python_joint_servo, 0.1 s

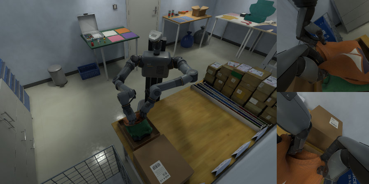R joints 61 39 -32 76 65 -78 3, 718 -150 194, -7 2 -100, 83 55 -5, 2, tips 14 30 123, 24 48 124, 6 48 125, -13 47 121. L joints 93 41 -84 92 74 -52 44, 645 -67 193, 0 0 -100, -81 58 0, 1, tips 19 -42 123, 25 -64 124, 6 -56 126, -13 -54 121. Torso joints 550. Base. Camera 1355 -33 1103, -73 -8 -68, -11 99 0
right.servo_j([1.073, 0.673, -0.564, 1.328, 1.128, -1.365, 0.056])
right.gripper.move(0.002)
right.move_thumb(0.014, 0.030, 0.123)
right.move_index(0.024, 0.048, 0.124)
right.move_middle(0.006, 0.048, 0.125)
right.move_ring(-0.013, 0.047, 0.121)
left.servo_j([1.630, 0.710, -1.466, 1.609, 1.300, -0.904, 0.766])
left.gripper.move(0.001)
left.move_thumb(0.019, -0.042, 0.123)
left.move_index(0.025, -0.064, 0.124)
left.move_middle(0.006, -0.056, 0.126)
left.move_ring(-0.013, -0.054, 0.121)
torso.move(0.550)
base.move(0.000, 0.000, 0.000)

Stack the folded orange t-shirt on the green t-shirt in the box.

right.servo_j([1.077, 0.638, -0.589, 1.283, 1.097, -1.327, 0.068])
right.gripper.move(0.000)
right.move_thumb(0.020, 0.059, 0.112)
right.move_index(0.022, 0.031, 0.117)
right.move_middle(0.006, 0.040, 0.120)
right.move_ring(-0.012, 0.047, 0.121)
left.servo_j([1.598, 0.714, -1.477, 1.584, 1.285, -0.867, 0.718])
left.gripper.move(0.000)
left.move_thumb(0.021, -0.068, 0.110)
left.move_index(0.024, -0.051, 0.120)
left.move_middle(0.006, -0.043, 0.121)
left.move_ring(-0.013, -0.053, 0.121)
